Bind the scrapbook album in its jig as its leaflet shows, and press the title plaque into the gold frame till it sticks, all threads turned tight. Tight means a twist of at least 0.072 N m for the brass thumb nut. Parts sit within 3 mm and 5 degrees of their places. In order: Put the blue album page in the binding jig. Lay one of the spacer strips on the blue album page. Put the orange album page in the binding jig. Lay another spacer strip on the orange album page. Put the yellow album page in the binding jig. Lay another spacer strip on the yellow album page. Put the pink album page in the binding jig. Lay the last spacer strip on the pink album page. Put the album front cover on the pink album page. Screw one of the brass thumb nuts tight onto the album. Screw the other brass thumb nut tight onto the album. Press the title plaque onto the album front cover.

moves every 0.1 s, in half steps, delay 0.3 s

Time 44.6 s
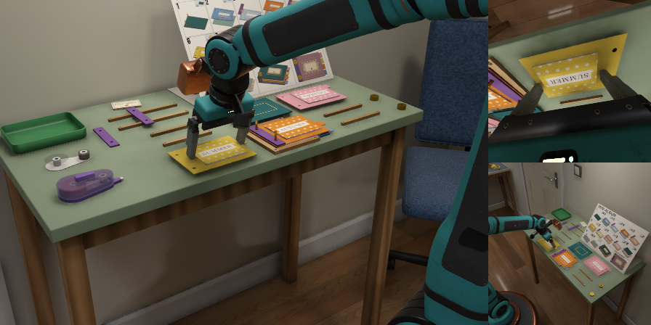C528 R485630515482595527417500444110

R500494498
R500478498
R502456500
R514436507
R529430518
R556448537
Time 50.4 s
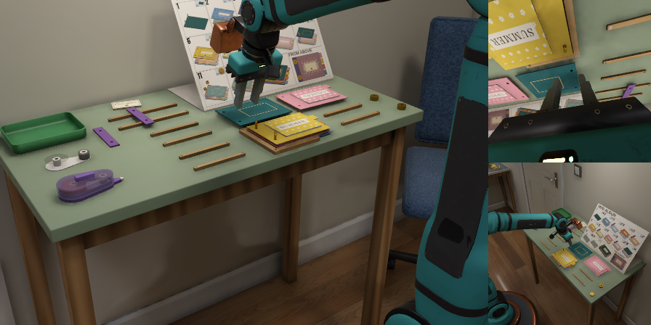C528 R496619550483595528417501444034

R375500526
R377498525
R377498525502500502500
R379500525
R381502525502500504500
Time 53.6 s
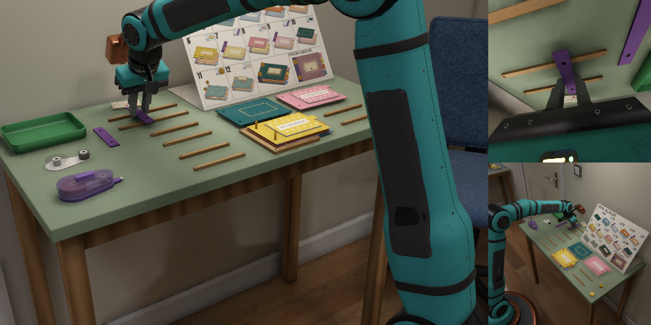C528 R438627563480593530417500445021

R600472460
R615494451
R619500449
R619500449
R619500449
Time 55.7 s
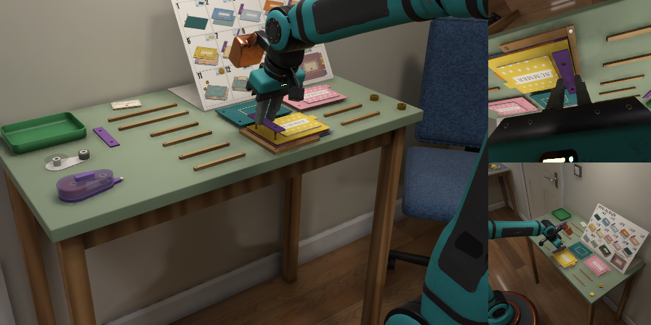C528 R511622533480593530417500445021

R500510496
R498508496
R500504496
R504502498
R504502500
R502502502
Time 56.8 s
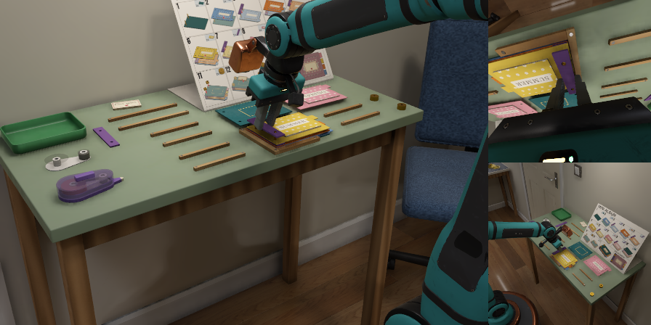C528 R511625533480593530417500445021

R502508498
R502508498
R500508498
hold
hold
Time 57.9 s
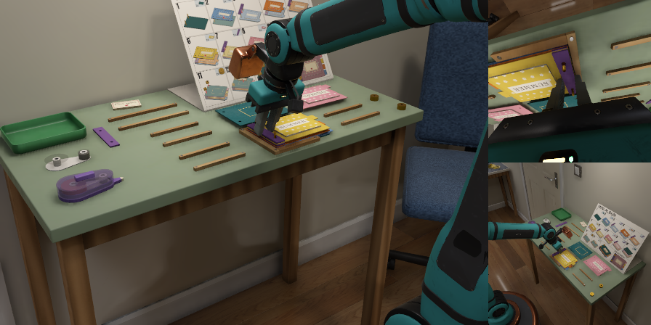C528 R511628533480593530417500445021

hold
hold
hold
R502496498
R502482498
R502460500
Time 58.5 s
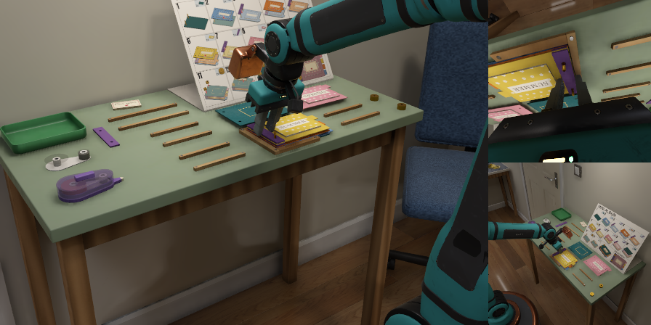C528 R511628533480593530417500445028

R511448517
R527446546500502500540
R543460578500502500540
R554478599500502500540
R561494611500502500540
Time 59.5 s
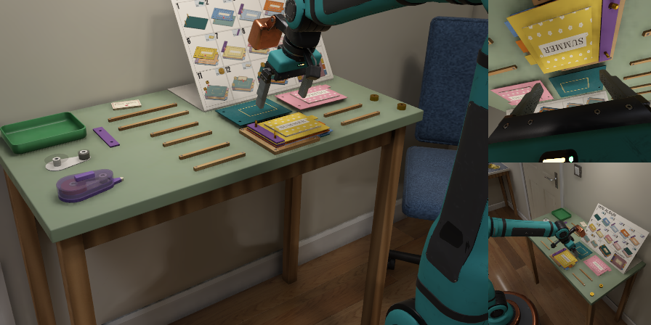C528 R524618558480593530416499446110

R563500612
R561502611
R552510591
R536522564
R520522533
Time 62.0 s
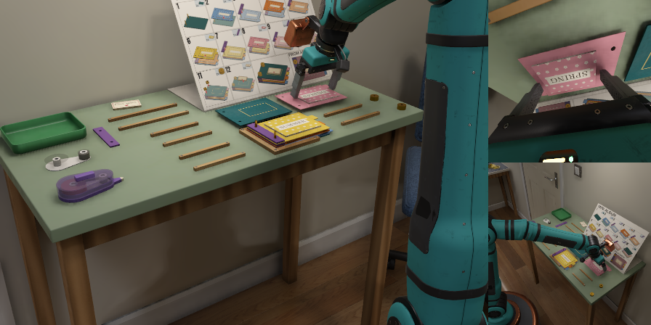C528 R545630595482594530415500448110

hold
hold
hold
R500494498
R502476498
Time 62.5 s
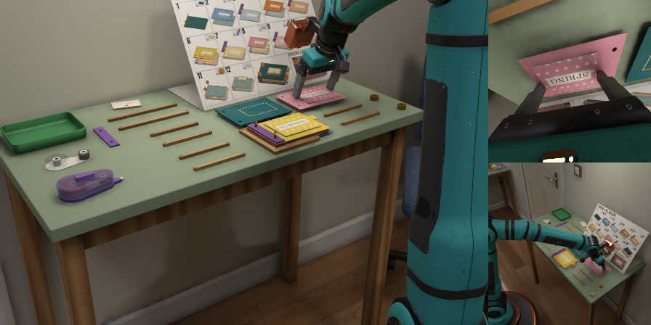C528 R545630595482594530415500448099

R500452494
R495432478
R485428457
R473450425500498500500
R466474398
R459494382500496500500
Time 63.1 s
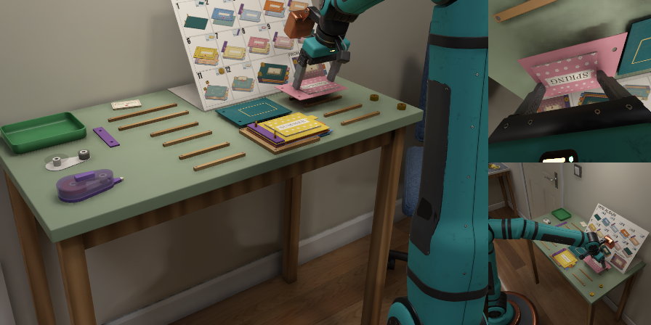C528 R544620592482594530415500448099

R459498376
R457500376
R459500376500498500500
R459502378500496500500
R461504384
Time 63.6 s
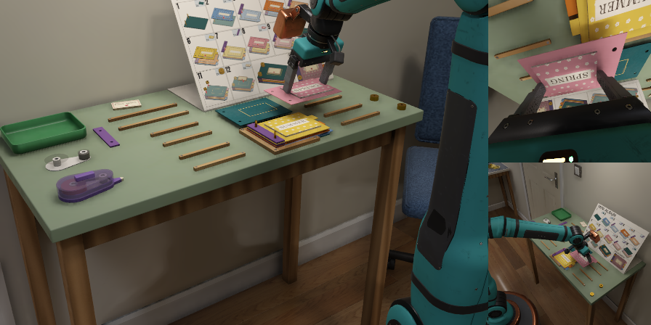C528 R535618567481594530415500447099

R469514410
R478522439
R488518469
R497508488
hold
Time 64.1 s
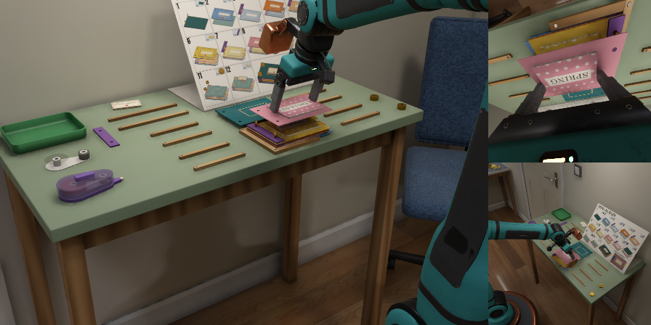C528 R527620545481593530416501445099

hold
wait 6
R502500498
R502506500
R502508500498500500500
R500508498
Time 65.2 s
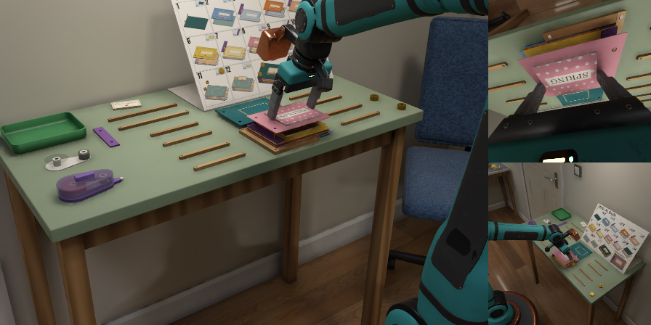C528 R526621543481594530416500445099

R500506498
R502504498
R504502500
R502502500
R500502502
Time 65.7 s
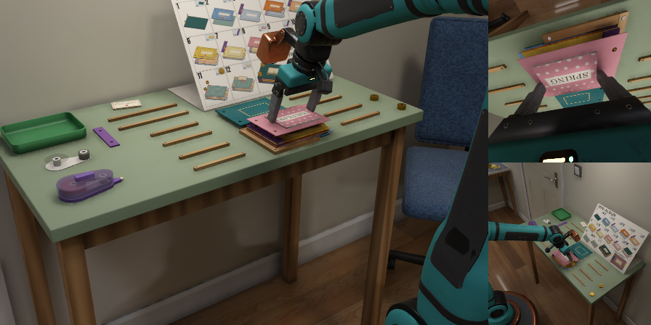C528 R526624543481594529416500445099

R500502500
R500502498
R502504496
R502506496
R502508498
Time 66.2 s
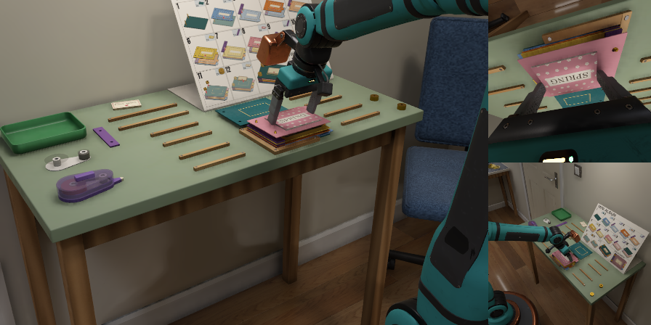C528 R527625544481594529416500445099

R500506498
R500504498
hold
hold
R502498498500500500510
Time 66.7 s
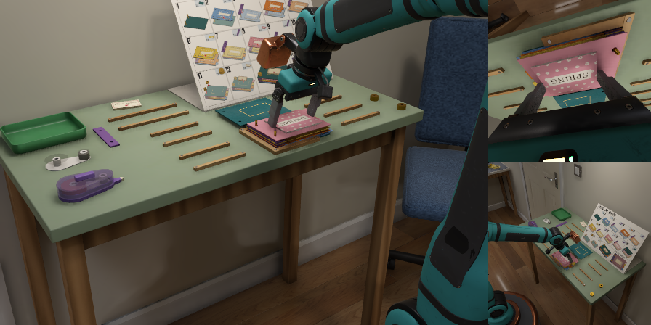C528 R527626543481594529416500445099

R502498498500500500507
hold
R500484498
R498462498
R474450498
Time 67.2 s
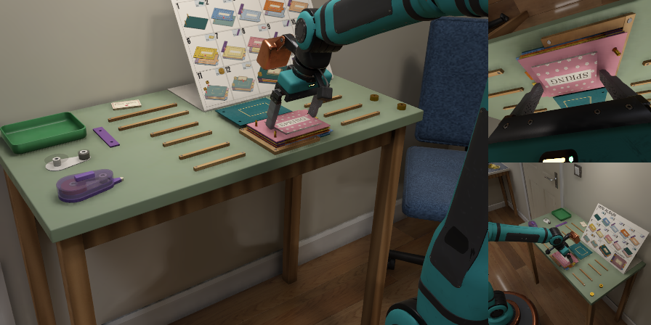C528 R527627543481594529416500445106

R438454496502500500460
R401470494500500500460
R381486493500500500460
R373496494500500500468
R371500492
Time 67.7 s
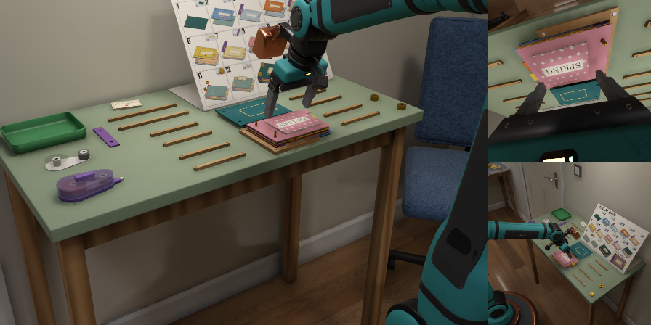C528 R520619543481594529416500445074

R371500492502500502500
R371498492
R369500492500502504500
R369500492
R369500492
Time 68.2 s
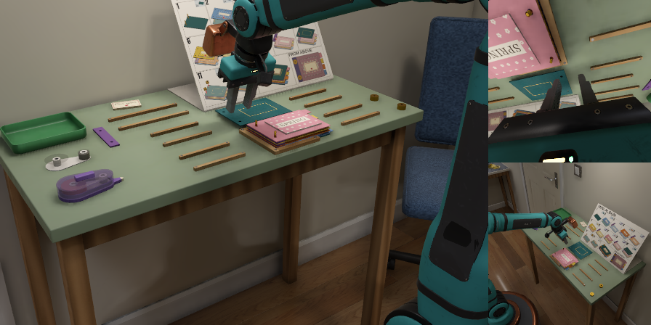C528 R491618542482594530416501446034

R371500492
R371500492
R371500492502500502500
R371500492
R371498492
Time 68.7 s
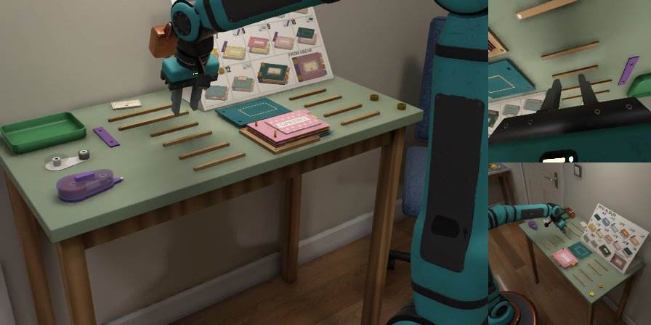C528 R462619540481594530416500446034

R377504493500502502500
R385510493
R411522493
R446534495
R478532499
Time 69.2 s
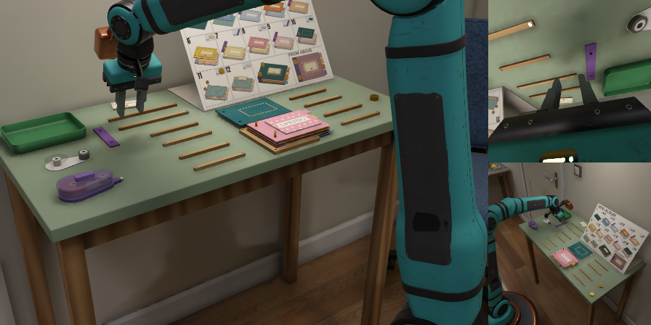C528 R433620539481593531415501447034

hold
R500504498
hold
hold
R502500500
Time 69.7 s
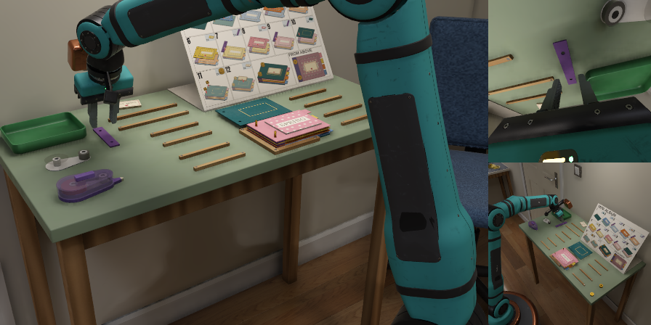C528 R423625539481593531415500447034

R502512500
R502526502
R502534502
R502534502
R504520500
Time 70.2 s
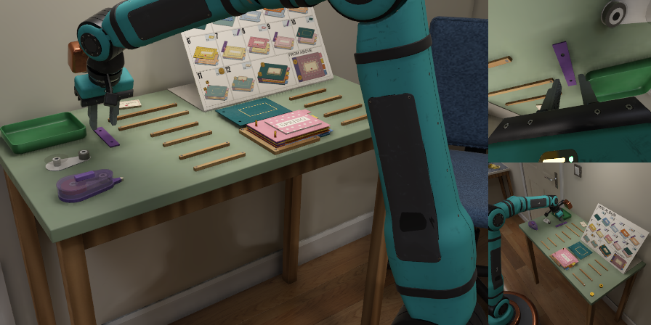C528 R423628539481593531415500447034

hold
R502498498
hold
hold
R502498500500500500477
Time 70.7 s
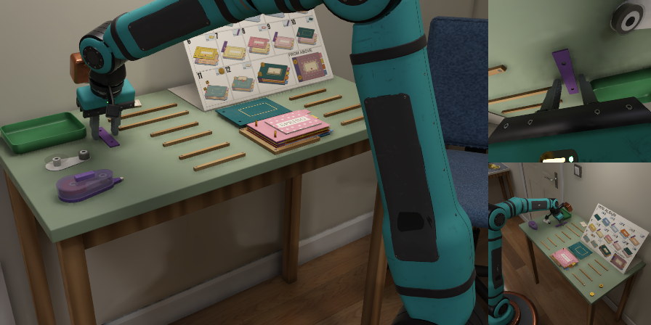C528 R423633539481593531415500447034

hold
hold
hold
R502486500
R502464500
R508440500
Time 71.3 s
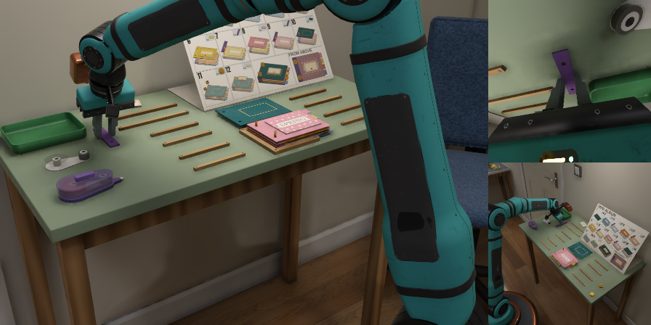C528 R423633539481593531415500447021

R518422497
R546428497
R580450495
R612476493
R626490492500498500500
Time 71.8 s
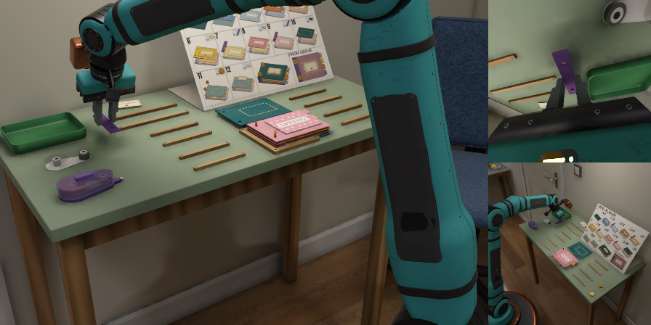C528 R426621538481593531415500447021

R630496492
R632500492
R632500490
R632500490
R630500490
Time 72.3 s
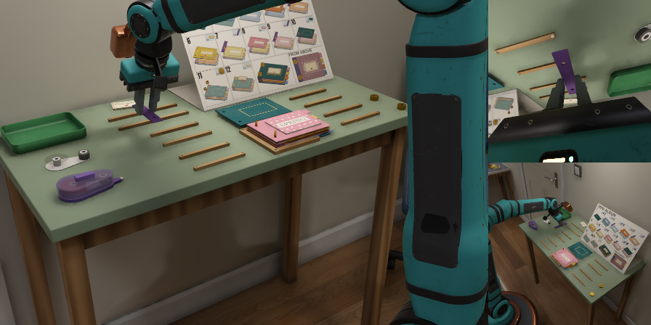C528 R453618537480593531416500446021

R630500490
R630500492500498498500
R632498492
R630500492
R628500490
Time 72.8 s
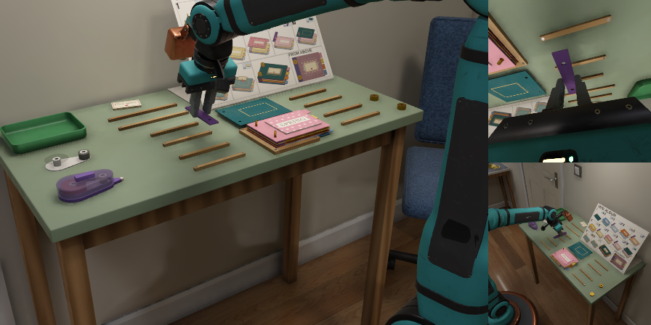C528 R482618535480593530416499446021

R610508491
R582518493
R548520497
R522514499
hold
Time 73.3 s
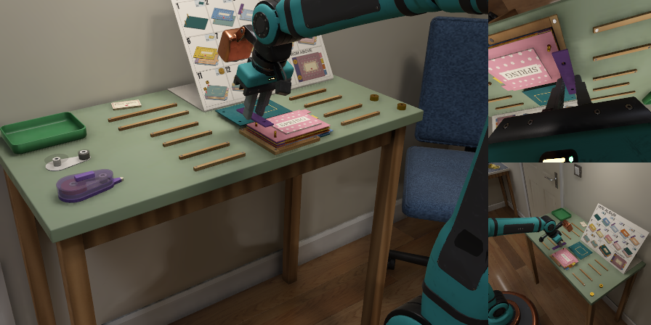C528 R508620533480593530416500445021

R502498498
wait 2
R500500498
R500506498500498502500
R500510496
R500510496
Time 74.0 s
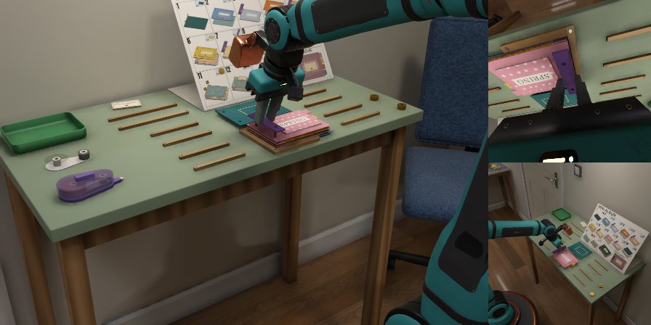C528 R511622533480593530416500445021

R500506496
R502504498
R504502498
R502502500
R500500502
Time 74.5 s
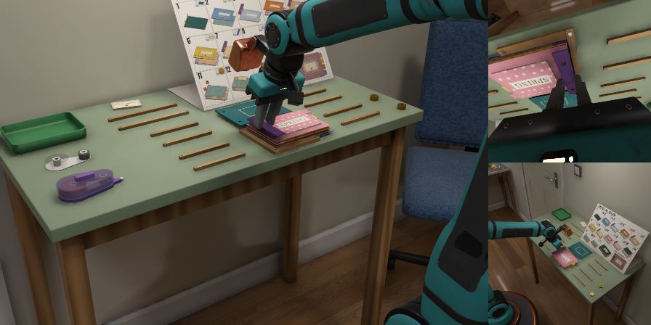C528 R511624533480593530417500445021

R500502500
R500502498
R502506498
R502508498
hold
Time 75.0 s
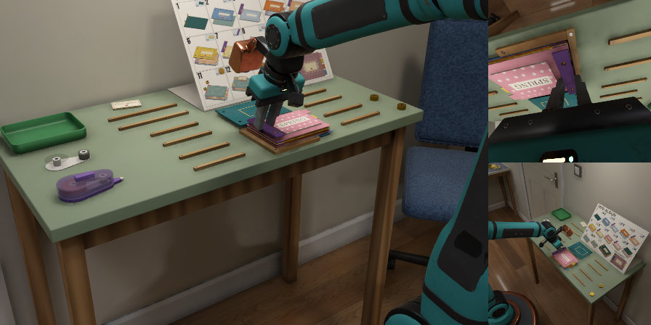C528 R511625533480593530417500445021

hold
hold
R500498498498500500510
R500498498498500500507
hold
hold
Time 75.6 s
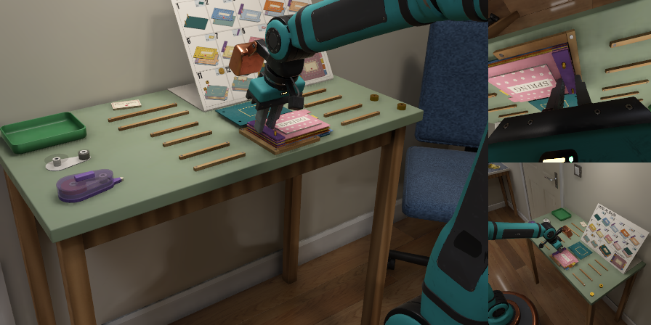C528 R511627533479593530417499445021

hold
R502484500
R502462502500504500500
R501450516496520498500
R498456534490544497540
R497474552486564497540
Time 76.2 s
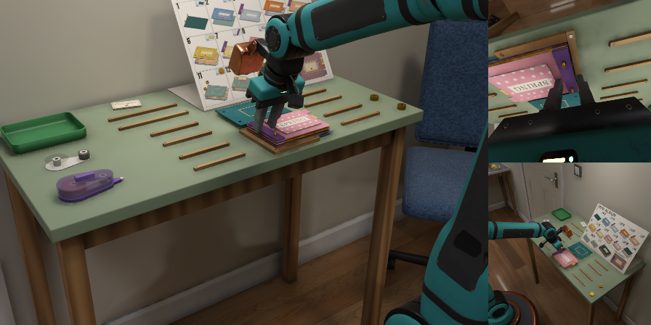C528 R511624533480593529416499445028

R496490560484574497540
R498498560482578499540
R496500560482578501529
R495500558482578503500
R493500558482578505500
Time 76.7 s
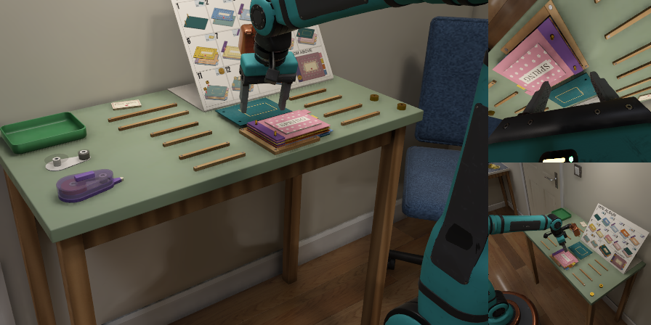C528 R510619544494597525401497489097

R491502559482578507500
R491502559485578511500
R489504557487576513500
R489508557489576513500
R491518549491564511500
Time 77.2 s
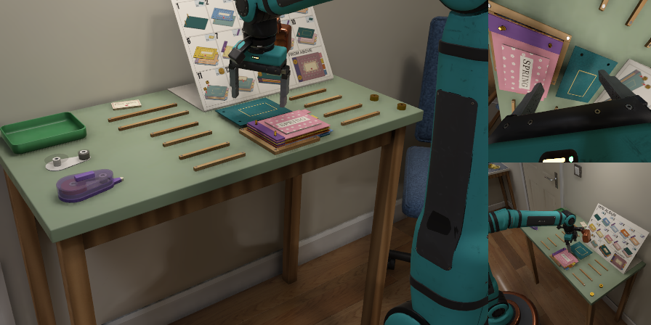C528 R509619558500599512413494549105

R492530535494546508500
R497528518498526506500
hold
R500504500
hold
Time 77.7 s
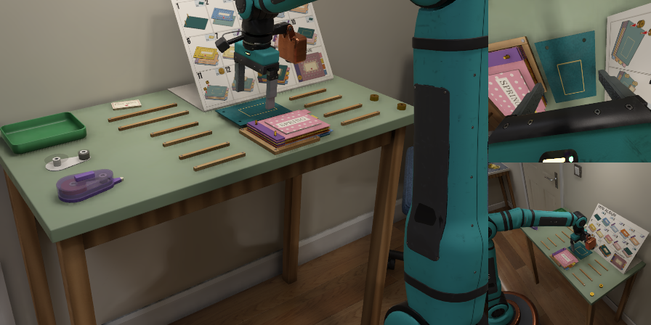C528 R507624568496600506444493583105

hold
R500498498500498500505
R502508498
R502518498
R502524498
R500520498
